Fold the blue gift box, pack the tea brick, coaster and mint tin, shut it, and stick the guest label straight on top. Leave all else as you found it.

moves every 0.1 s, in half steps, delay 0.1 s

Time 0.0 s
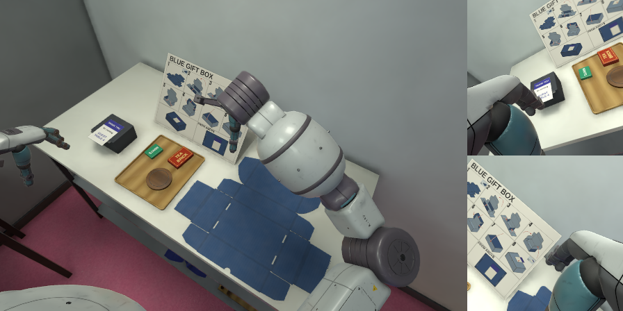C553 R515653385501600500531499595119t521486652i530630654m506630655e589647295 L372677364500600499469499405119t521514652i530370654m506370654e288683279

hold
R500496500 L500496500
R500490500e500486496 L500490500e502496502
R500478498e500472494 L500480500e502488502
R500468498e501462492 L500470500e502478502
R500462498e499456492 L498462498e500468502
R500454500e499450492 L500454498e500460502
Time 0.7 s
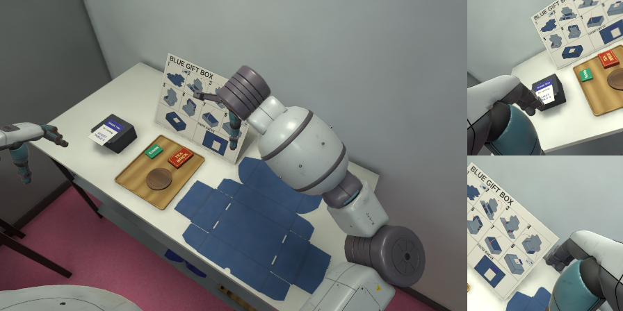C553 R515649385501600500531499595119t521486652i530630654m506630655e589642294 L372673364500600499469499405119t521514652i530370654m506370654e288680279

R500446500502500500500e497446492 L500448500e500454504
R500442500e497442492 L500442500502500500500e500450504
R500450500e497446492 L500450500e500454502
R500456500e496452494 L500456500e500458500
R500454500e496450494 L500454500e500456502
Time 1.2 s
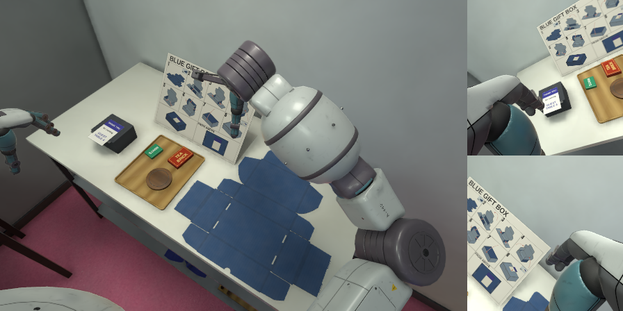C553 R514635385501600501531499595119t521486652i530630654m506630655e588628292 L372660364500600500469500405119t521514652i530370654m506370654e288668280

R500454500e496452494 L500456500e500458502
R500458498e496456494 L500458500e500460500
R500456498e496454494 L500456500e500458498
R500452500e497448492 L500454500e500454498
R500450500e497444492 L500452500e500452498
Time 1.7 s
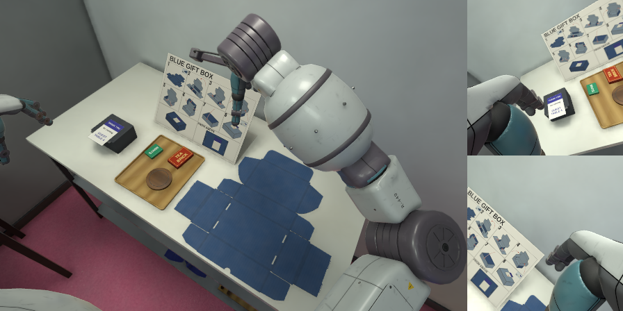C553 R514623384501600501531499595119t521486652i530630654m506630655e587616291 L372648364500600500469500405119t521514652i530370654m506370654e288657281

R498450500e497444490 L500452500e500452498
R498450498e497444490 L500450500e498452498
R500450498e497446490 L500450500e498452496
R500450500502500500500e497444488 L500450498e498452496
R500450500e497442486 L500452498502500500500e498450494
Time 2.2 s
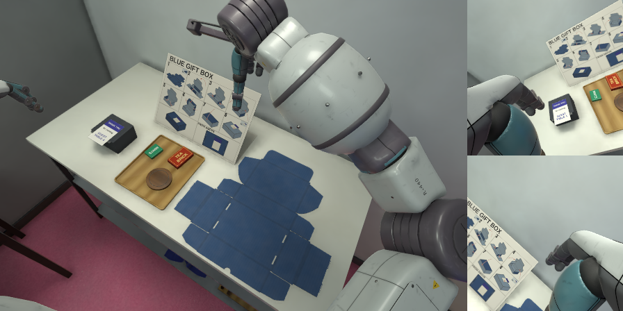C553 R514610384501600501531499595119t521486652i530630654m506630655e586601288 L372635364500600500469500405119t521514652i530370654m506370654e288644280

R500454498e495446488 L500454500e499452492
R500454498e493446485 L500452500e498448494
R500448500e493438483 L498450500e499446492
R500450500e491436481 L498452500e497442490
R500454500e491440481 L500454498e497442488
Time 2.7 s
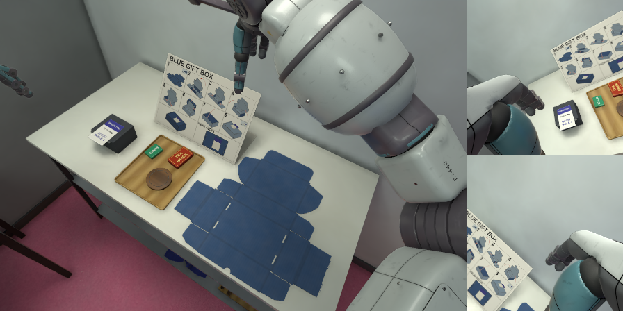C553 R514597384501600502531498595119t521486652i530630654m506630655e585586284 L372622364500600501469501405119t521514652i530370654m506370654e288630279

R500456500e489442479 L500454498e495440488
R500460500e488444477 L500460500e495442486
R500470502e486448475 L500468502e493440483
R500482502500500500500e486456475 L500476502e493444481
R502496504e489472483 L500488502498500500500e495460488
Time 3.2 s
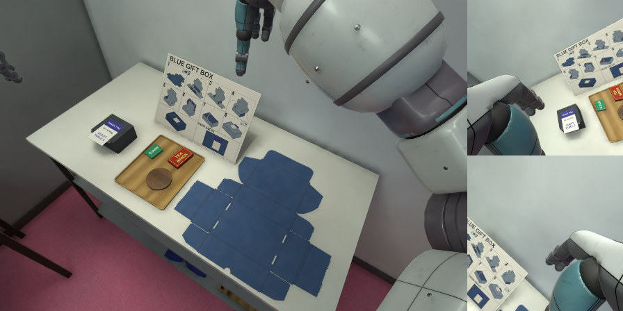C553 R514586384501600502530498595119t521486652i530630654m506630655e581571279 L372611364500600501469501405119t521514652i530370654m506370654e286614275

R502508504498500500500 L502500502e498482496
R502510506 L502506504498500500500e500498502
R502500504
hold
hold
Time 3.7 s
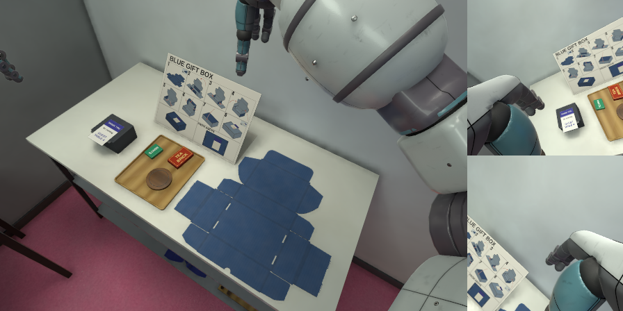C553 R515588385501600500530500595119t521486652i530630654m506630655e580568277 L372612365500600498469499405119t521514652i530370654m506370654e285608274

hold
B500500494
B501499480
B502498461
B503498446
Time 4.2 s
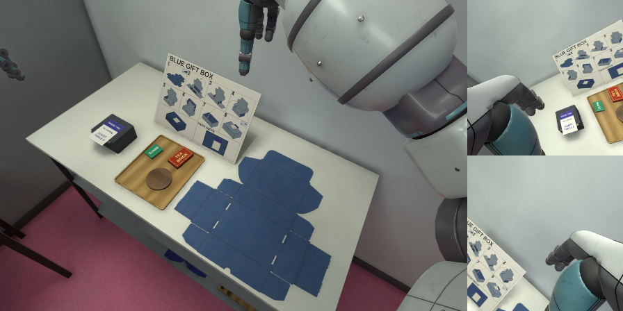C553 R518586383502600500533499595119t521486652i530630654m506630655e582568274 L375611366500600499467499406119t521514652i530370654m506370654e287608277

B503498438
R506498498500500502500 B503497440
R498496498 B502497449
B501498465
B500500484
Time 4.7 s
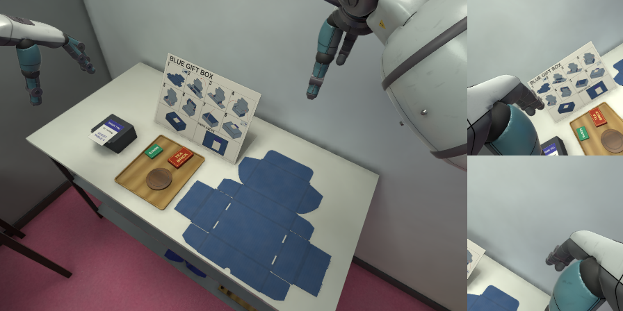C553 R555587366500600500551500586119t521486652i530630654m506630655e594568246 L411611377499600499449499414119t521514652i530370654m506370654e306608308

hold
hold
hold
hold
hold
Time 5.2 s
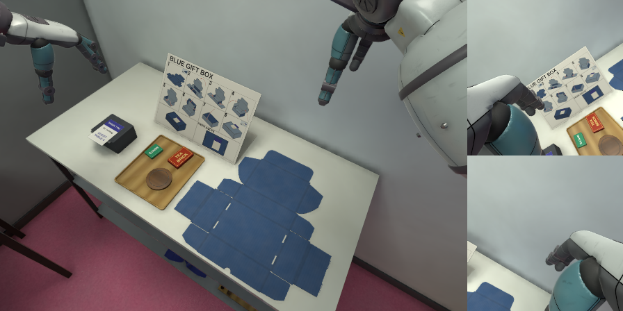C553 R557586363501600500553500585119t521486652i530630654m506630655e595568242 L414611378500600499447499415119t521514652i530370654m506370654e309608312

hold
hold
hold
hold
hold
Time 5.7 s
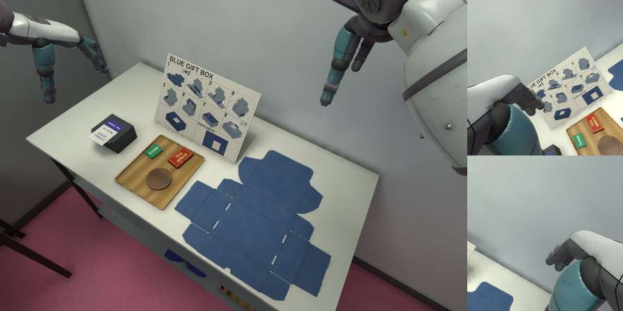C553 R558586363501600500553500585119t521486652i530630654m506630655e595568242 L415611378500600499447499416119t521514652i530370654m506370654e309608312

hold
R500504500500500502500
R494508500500500506500
R488514501499500510500
R482518503499500512500e502508498
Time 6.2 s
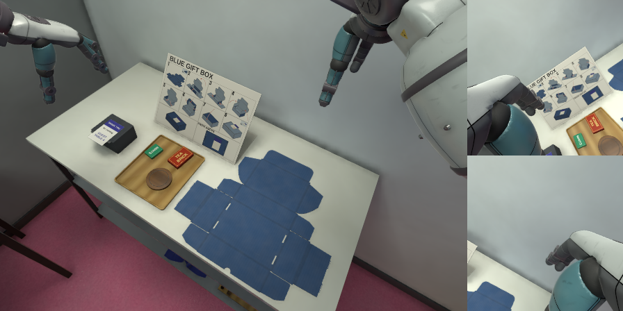C553 R558587363499600500553501585119t521486652i530630654m506630655e595568242 L415611378500600499446499416119t521514652i530370654m506370654e309608312

R476524502499500516500e502508498
R472530500498500522500e504514496 L500500500
R468536500498500526500e506522496
R462538499496500530500e506524498
R456538501496502534500e506526498
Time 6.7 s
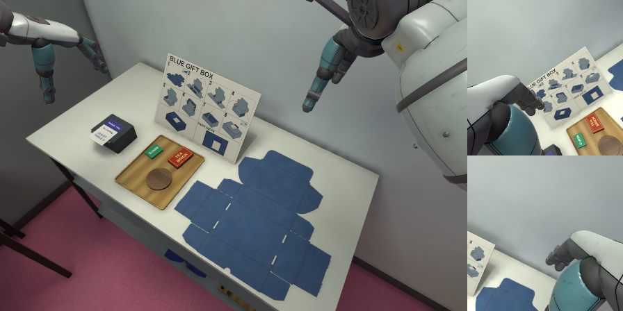C553 R551594363483598499552510585119t521486652i530630654m506630655e596572242 L415611378500600499447499416119t521514652i530370654m506370654e309608312

R452540501495504538500e506528496
R446538496493504544500e506532494
R444536494493506548500e507534492
R442536494490508549500e509540493
R440532494488512553500e509542493
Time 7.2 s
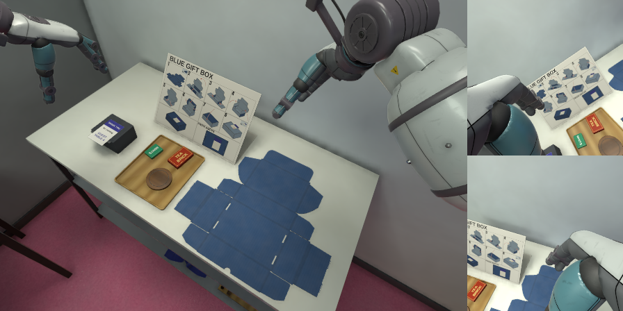C553 R534605362446584495547535581119t521486652i530630654m506630655e598581241 L415611378500600499447499416119t521514652i530370654m506370654e309608312

R440528494486514557500e509544491
R442518494484516561500e507544488
R446514494481518563500e507548486
R450508496477520567500e507550486
R458502499473522568500e505552484
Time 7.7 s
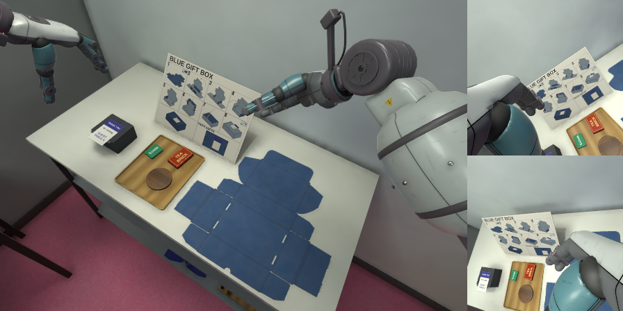C553 R518609361414550495533563570119t521486652i530630654m506630655e599590239 L415611378500600499446499416119t521514652i530370654m506370654e309608312

R468498506471526570500e505554482
R479496511467528572500e505554480
R491498513463528576500e505556480
R503498518459530575500e504556478
R516500523455532575500e502556476
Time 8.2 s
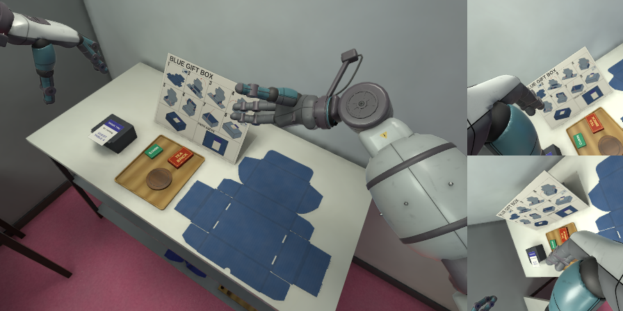C553 R510606363401490512497589545119t521486652i530630654m506630654e600604235 L415611378500600499447499416119t521514652i530370654m506370654e309609312

R530510528452532577500e500556474
R544522531448532579500e500558472
R556534534444532578500e500558472
R564550535442532578500e498556470
R570566533440532578500e496554468
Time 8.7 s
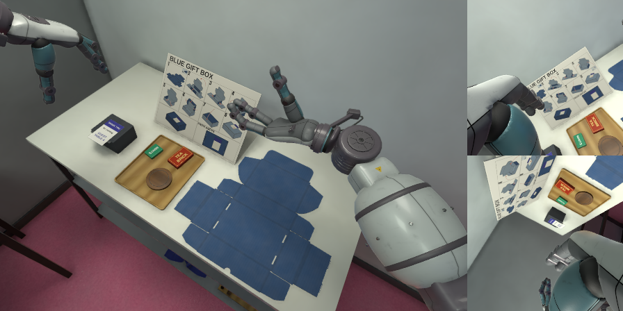C553 R519607372435446553444582514119t521486652i530630654m506630654e601618228 L415611378500600499447499416119t521514652i530370654m506370654e309608312

R574580529438532578500e496552466
R577600524436532578500e496552466
R575610517436530578500e494550466
R573616511438530576500e494544466
R570620503439532574500e494540468
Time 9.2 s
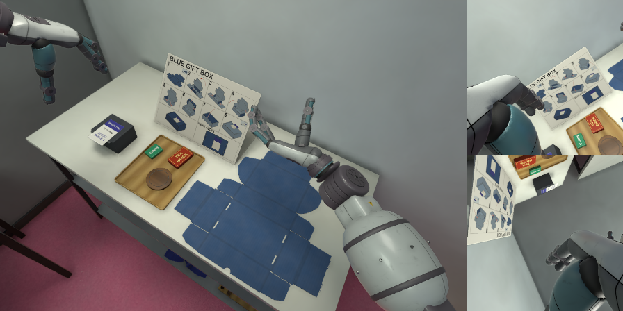C553 R540630381492462592404529504119t521486652i530630654m506630654e600631220 L415611378500600499446499416119t521514652i530370654m506370654e309608312

R564624497439532570500e496536470
R561616492439534564500e496528474
R557610486442534558500
R550600479442534552500
R542594473443530544500e497516488
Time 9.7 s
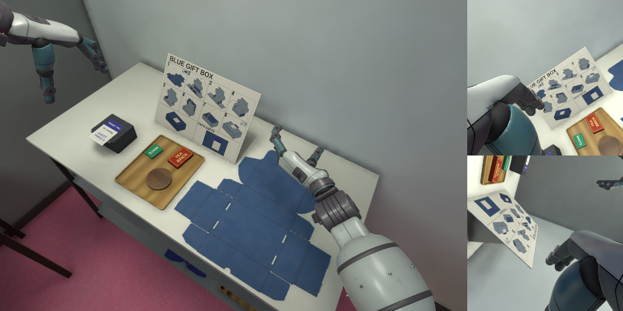C553 R559663380527522594408478532119t521486652i530630654m506630654e598639213 L415611378500600499446499416119t521514652i530370654m506370654e309608312

R532576468447526536500
R521570461450520532500e496512494
R515558459452518529500e496506496
R507550454452512525500e498504500
R497544452454506521500e498504500
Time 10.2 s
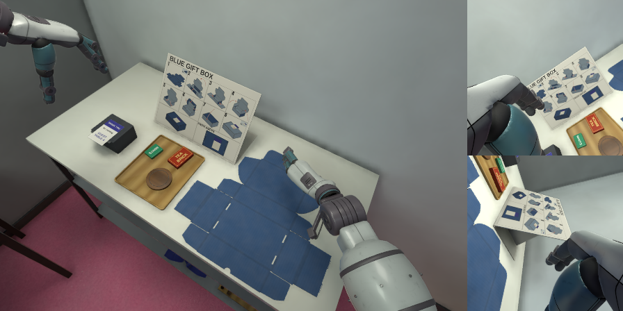C553 R567685370530570564428473563119t521486652i530630654m506630654e597642210 L415611378500600499446499416119t521514652i530370654m506370654e309608312

R492536449459502517500e498506500
R489524451463500515500e498504500
R490518449465498516500e498502502
R488514449467494514500e498502502
R487506453471492512500e498500504
